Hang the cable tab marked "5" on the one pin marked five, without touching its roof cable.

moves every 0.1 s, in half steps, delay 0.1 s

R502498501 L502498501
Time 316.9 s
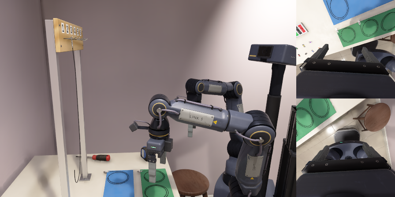C514 R555605505500600500534500594110e617560550 L508605417500600500534500594110e585562411

R502496501 L502496501
R502490501e500490500 L502488501e500490500
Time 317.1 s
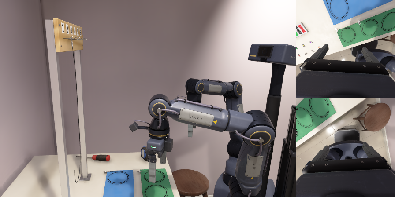C514 R554605505500600500534500594110e617560550 L508605417500600500534500594110e585562411

R504480502e502480501 L504478502e502480501
R504470502e502468501 L504470500e503468499
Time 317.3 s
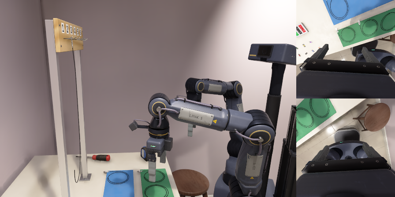C514 R554603505500600500534500594110e617559550 L508604417500600500534500594110e584562411

R504462502e500462500 L504462502e501462498
R503452499e500456500 L503452499e500456500
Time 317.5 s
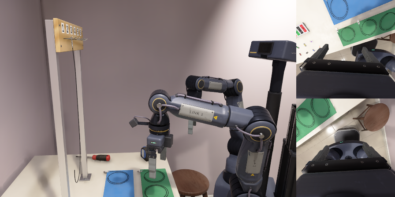C514 R555600506500600500534500594110e617556550 L508600417500600500534500594110e585559411

R502446501e498456499 L502444501e497456501
R502448501e498458499 L502446501e497458501
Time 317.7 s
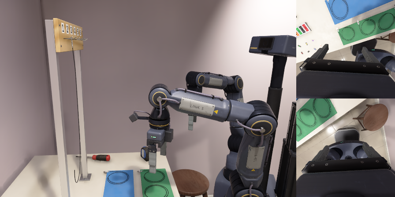C514 R555595505500600500534500594110e617552550 L508595417500600500534500594110e585554411

R502454501e500458500 L503452499e500458500
R503456499e500456500 L502456501e500456500
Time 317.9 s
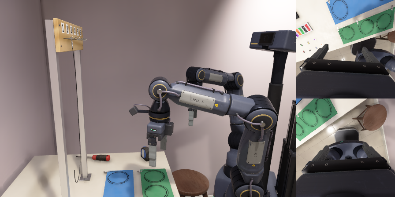C514 R555591505500600500534500594110e617547550 L508591417500600500534500594110e584550411

R502456501e502454501 L502454501e500454500
R504454502e502456501 L504454502e500456500
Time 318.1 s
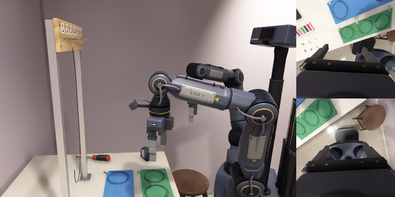C514 R554586505500600500534500594110e617543550 L508586417500600500534500594110e584545411

R504454502e500458500 L504454502e500456500
R503454499e500456500 L504456502e502456501
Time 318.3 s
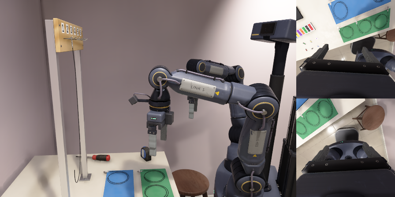C514 R554582505500600500534500594110e617538550 L508582417500600500534500594110e584540411

R502456501e500456500 L502456501e500456500
R502454501e500456500 L502452501e500456500
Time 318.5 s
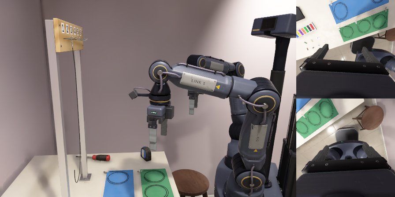C514 R554576505500600500534500594110e617533550 L508576417500600500534500594110e584536411

R504456502e502456501 L503454499e500456500
R504456502e500458500 L504454502e500458500
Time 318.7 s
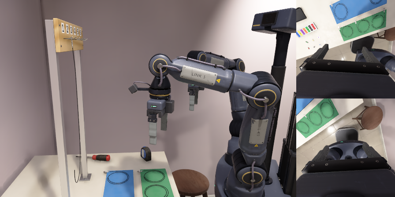C514 R554571505500600500534500594110e617529550 L508571417500600500534500594110e584531411

R504456502e500458500 L504456502e501458498
R502456501e500458500 L502456501e500458500
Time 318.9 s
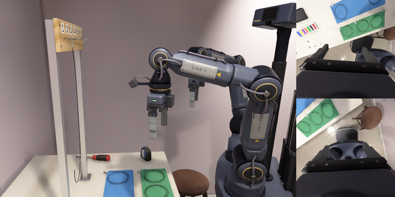C514 R555567505500600500534500594110e617524550 L508567417500600500534500594110e584527411

R503460499e500458500 L503460499e502458501
R503460499e500458500 L504458502e502458501
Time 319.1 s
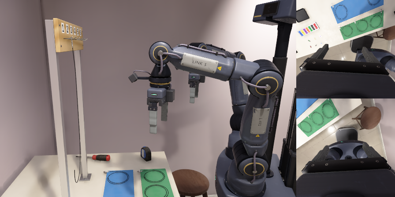C514 R554562505500600500534500594110e617520550 L508563417500600500534500594110e584522411

R504456502e500456500 L504454500e500456500
R504454502e500456500 L504454502e500456500
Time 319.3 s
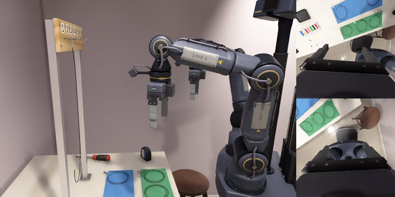C514 R554558505500600500534500594110e617516550 L508558417500600500534500594110e584518411

R504456502e500456500 L502456501e500458500
R502458501e500458500 L502456501e500458500
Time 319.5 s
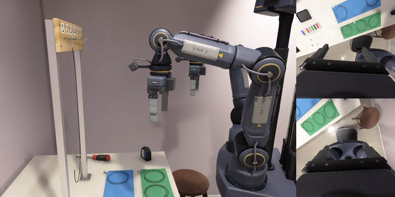C514 R555553505500600500534500594110e617511550 L508554417500600500534500594110e584513411

R502458501e500458500 L503458499e500458500
R502458501e500458500 L504458502e503458499
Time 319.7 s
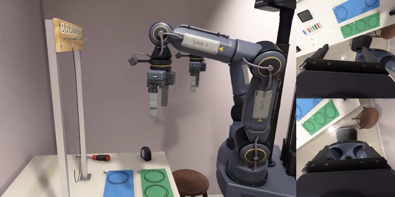C514 R554550505500600500534500594110e617506550 L508550417500600500534500594110e584509411

R504464502e502456501 L504464502e503456499
R504474500e503464503 L504474502e503464499
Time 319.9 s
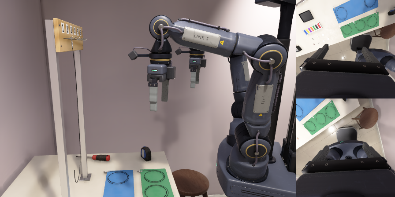C514 R554545505500600500534500594110e617502550 L508545417500600500534500594110e584504411

R504484500e501478503 L504482502e503478499
hold
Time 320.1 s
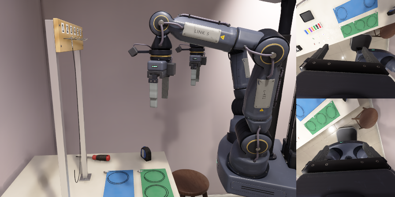C514 R554543505500600500534500594110e617498550 L508543417500600500534500594110e584500411

hold
hold
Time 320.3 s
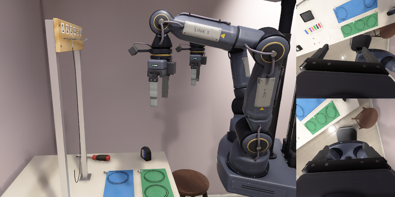C514 R555543505500600500534500594110e617497551 L508543417500600500534500594110e585499411

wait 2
R501498512 L497492503501498507460
R501498527 L487484505502496514460
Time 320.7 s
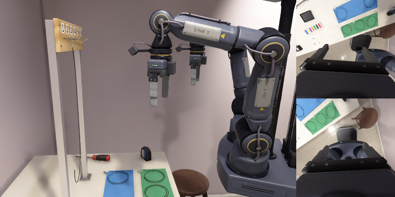C514 R554542505500600500534500594110e617497551 L508543417500600500534500594110e585499411

R498498547 L475472511504494524460
R497498558 L467464514506492531500
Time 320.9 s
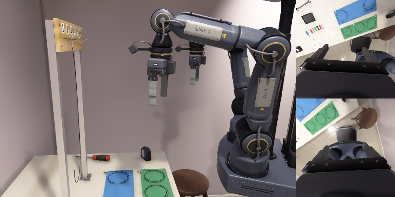C514 R554542507500600500534500594110e618497551 L507542417497600501533500594110e586499411

R497498560 L462458516507490536460
R500498548 L460458515507488536460
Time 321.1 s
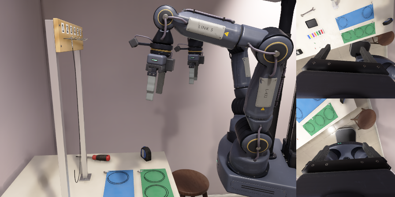C514 R553542514500600500534500594110e620497553 L503538418485599503530502595090e587499411

R501498536 L458456514507488538460
R502498521 L459458512507490538465
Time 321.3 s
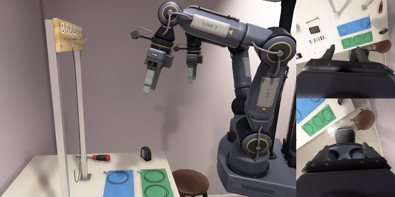C514 R553542519500600500534500594110e622497555 L498534420472596504525503597061e590499410

R502498510 L459458512507490538500
L459456512507490538500
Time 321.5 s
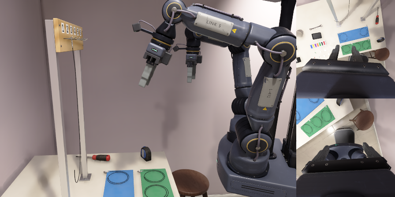C514 R553542521500600500534500594110e622497555 L494530421460591505521504598033e592499410

L459456512507490536500
L459454512508490539500
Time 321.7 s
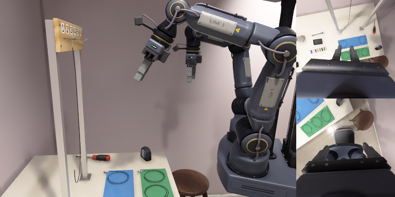C514 R553542522500600500534500594110e622497555 L489525423448585506517504598026e594499410

L459456512507488538500
L457456511507488538500
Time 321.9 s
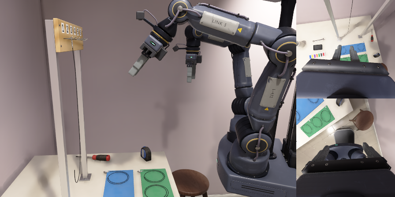C514 R553542522500600500534500594110e622497555 L485521424437577506513503599026e596499409

L457456511507490538500
L459456508507490538500
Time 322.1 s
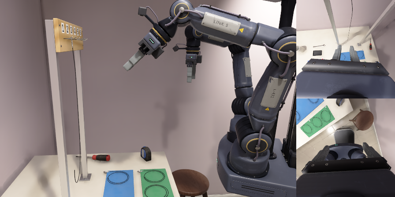C514 R553542522500600500534500594110e622497555 L480517425427568505508502600026e597499409

L461456508507490538500
L459456508508488539500
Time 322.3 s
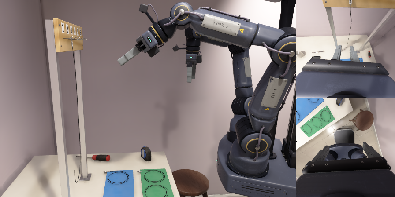C514 R553542522500600500534500594110e622497555 L475512426418557504504500600026e598499409

L457458507507488536500
L457460507507490536500
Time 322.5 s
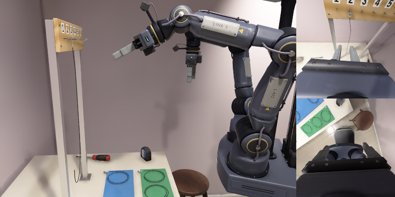C514 R553542522500600500534500594110e622497555 L471508427411545501500497600026e598499409

L457462507507490538500
L458464505507490538500
